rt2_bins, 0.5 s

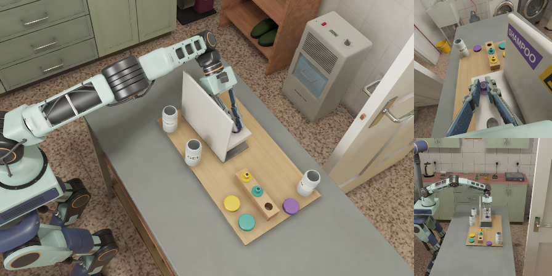R 666 -190 138, 5 -74 -67, -100 -6 0, 16. Base. Camera 110 -702 1142, 36 42 -83, 83 -55 8

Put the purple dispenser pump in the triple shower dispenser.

0 128 128 112 130 131 129 255 128 128 128
